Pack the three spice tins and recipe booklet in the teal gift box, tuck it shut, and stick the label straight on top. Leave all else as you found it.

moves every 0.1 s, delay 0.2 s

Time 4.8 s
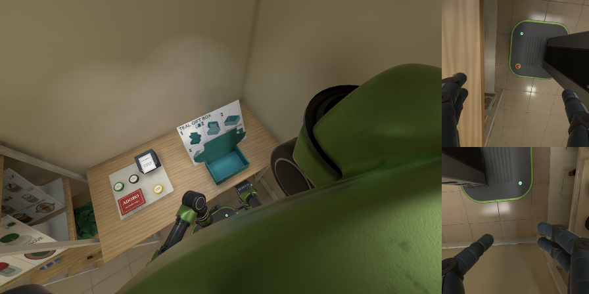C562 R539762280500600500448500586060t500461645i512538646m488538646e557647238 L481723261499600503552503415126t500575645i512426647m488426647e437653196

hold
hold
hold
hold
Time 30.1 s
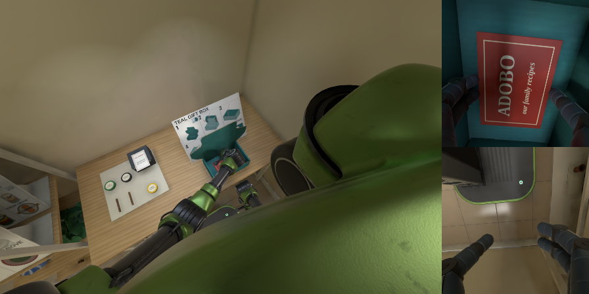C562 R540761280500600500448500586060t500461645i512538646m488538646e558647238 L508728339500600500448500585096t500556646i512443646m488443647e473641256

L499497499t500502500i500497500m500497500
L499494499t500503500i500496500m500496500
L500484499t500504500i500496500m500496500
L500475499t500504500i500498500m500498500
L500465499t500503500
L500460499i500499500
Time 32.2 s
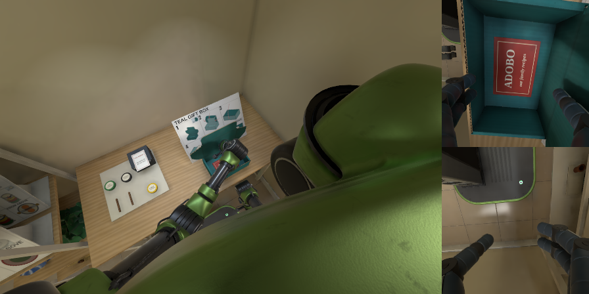C562 R540761280500600500448500586060t500461645i512538646m488538646e558647238 L508705339500600500448500585106t500562646i512438647m488438647e470645252

L460486445500495501500i500502500m500502500
L465484441500495501500t500494501i500505501m500505501
L468483439499495501500t500498500i500502500m500502500
L470483438499496501500t500501500m500501500
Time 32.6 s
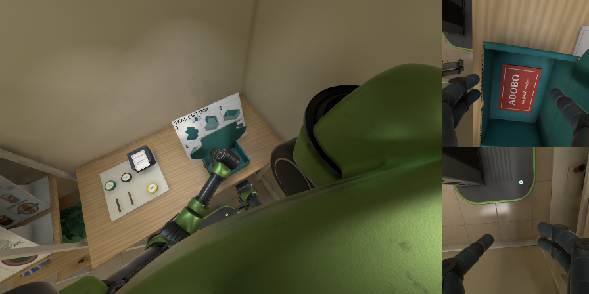C562 R540761280500600500448500586060t500461645i512538646m488538646e558647238 L496701325499600501444499583096t500557646i512443647m488444647e462651239

L470483438499496501500t500502500
L470483439499496501500
L469483439499496501500
L466484440499496501500
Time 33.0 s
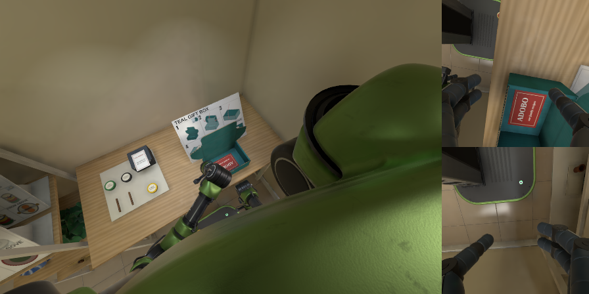C562 R540761281500600500448500586060t500461645i512538646m488538646e558647238 L486696305499600501440499580093t500556646i512445647m488445647e451655222

L464485442499496501500
L460486445499495501500
L456487449499495501500
L450489455499494501500
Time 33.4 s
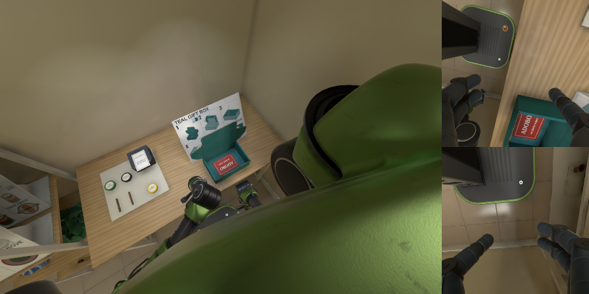C562 R540761281500600500448500586060t500461645i512538646m488538646e558647239 L475690286498600500436498577094t500556646i512445647m488445647e440654206

L444492463499494501500
L439497475500494501500
L436501487500494501500
L435505500500494501500
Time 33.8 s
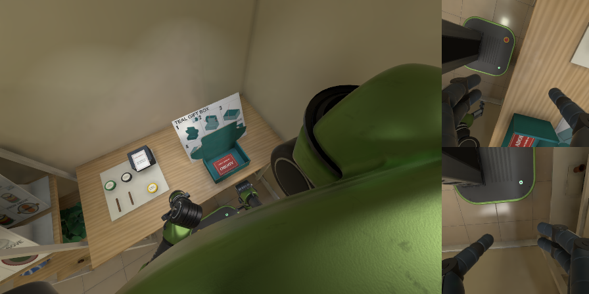C562 R540761281500600500448500586060t500461645i512538646m488538646e558647239 L458687272497600499431499572094t500556646i512445647m488445647e430649189

L435508510500494501500
L436511520501495501500
L437513527501495501500
L439514532501496501500
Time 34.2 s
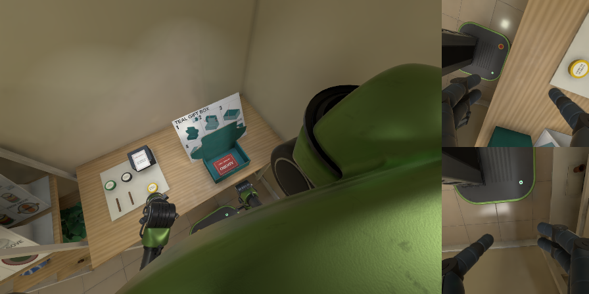C562 R540761281500600500448500586060t500461645i512538646m488538646e558647239 L437689271498600499426499568094t500556646i512445647m488445647e440646176

L440515535500496502500
L441516537500496501500
L442516539501496501500
L443516540501496501500
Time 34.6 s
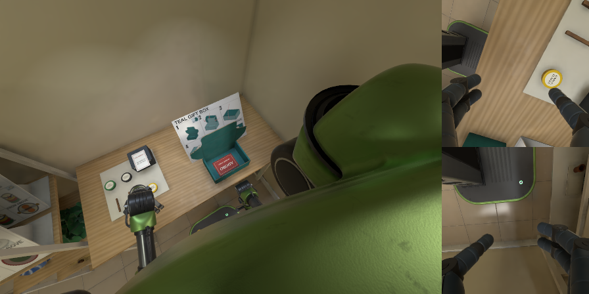C562 R540761281500600500448500586060t500461645i512538646m488538646e558647239 L417693281497600499423499564094t500556646i512445647m488445647e454650186

L444516540501496501500
L444516540500496501500
L444516540500496501500
L444516539501496501500
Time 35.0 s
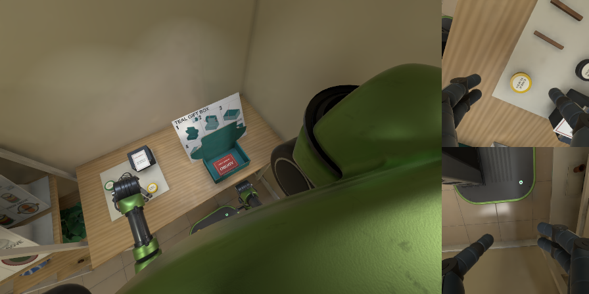C562 R540761281500600500448500586060t500461645i512538646m488538646e558647239 L399699293497600499420499560094t500556646i512445647m488445647e452654204

L443515538501496501500
L442515535501496501500
L440514532501495500500
L438513525501495500500
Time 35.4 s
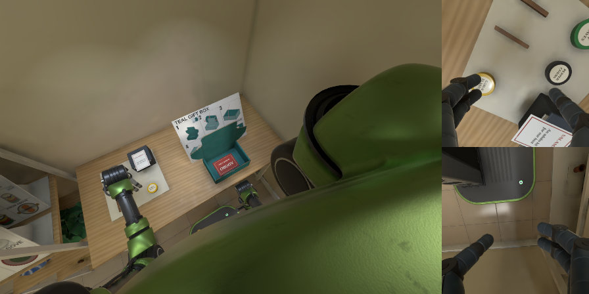C562 R540761281500600500448500586060t500461645i512538646m488538646e558647238 L383704304497600499418499557094t500556646i512445647m488445647e443655222

L435510518501494500500
L435507504501493500500
L437504491501492500500
L446503475501491499500
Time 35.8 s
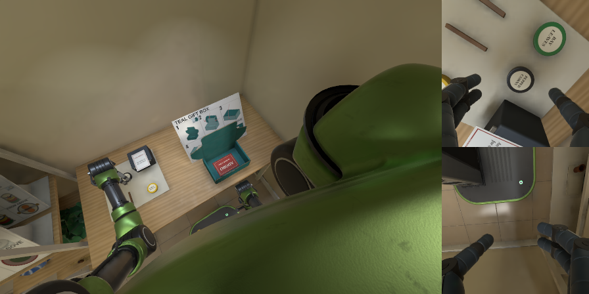C562 R540761280500600500448500586060t500461645i512538646m488538646e558647238 L360709314498600499414499551094t500556646i512445647m488445647e431651236

L457502466501491499500
L474501471501493499500
L488500483
hold
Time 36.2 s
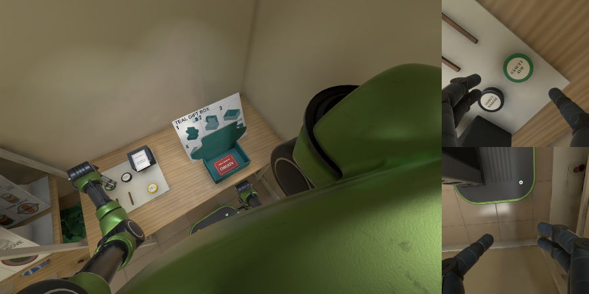C562 R540761280500600500448500586060t500461645i512538646m488538646e559647238 L342711307500600500409500542094t500556646i512445647m488445647e422648241

hold
hold
hold
L500499499
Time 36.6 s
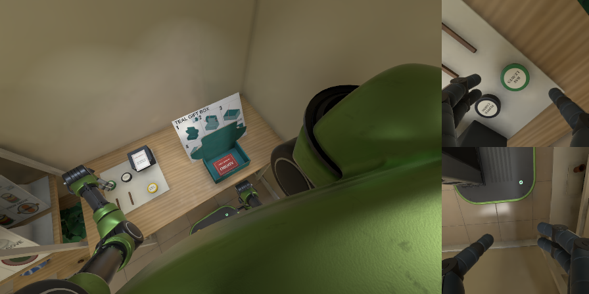C562 R540761281500600500448500586060t500461645i512538646m488538646e559647238 L340711304500600500408500540094t500556646i512445647m488445647e421648240

L500506500t500493500i500508500m500508500
L500519502t500490500i500512500m500512500
L501529504t500490499i500512500m500512500
L501533504t500490499i500512500m500512500
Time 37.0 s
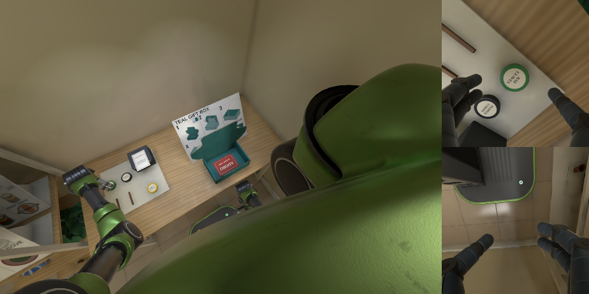C562 R540761281500600500448500586060t500461645i512538646m488538646e559647239 L340712304500600500408500540087t500553646i512449647m488449647e421648240

L501529503t500489500i500512500m500512500
L501523501t500488500i500512500m500512500
L501515500t500488500i500510500m500510500
Lt500495499i500504499m500504499
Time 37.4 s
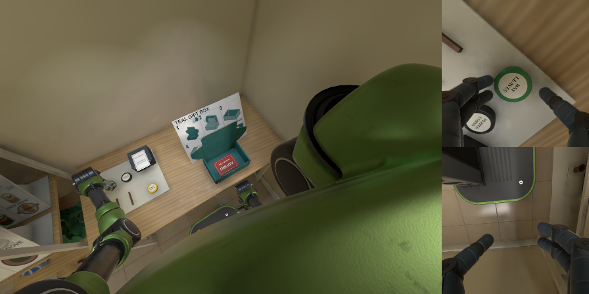C562 R540761280500600500448500586060t500461645i512538646m488538646e559647238 L340721305500600500408500540063t500542645i512461647m488461647e419647242

L501503499t500494499i500504499m500504499
Li500506499m500505499
Lt500491499i500508499m500507499
Lm500508499
